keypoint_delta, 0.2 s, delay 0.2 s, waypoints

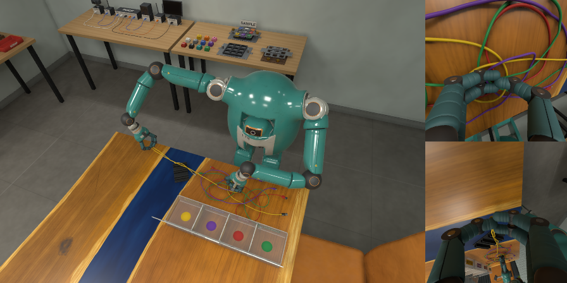R -400 1186 1020, 39 92 -3, 52 -19 83, 0, tips 0 -7 129, 12 3 130, -12 3 130. L 51 1252 773, -29 94 17, -80 -34 50, 0, tips 0 6 128, 12 -2 129, -12 -2 129. Base. Camera 2017, -3 75 66, 100 4 0

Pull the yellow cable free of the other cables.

R499464428473509506466513510t500505497i500496497m500496497 L499502500500500501500500501t500498499i500501499m500502499 B500500500
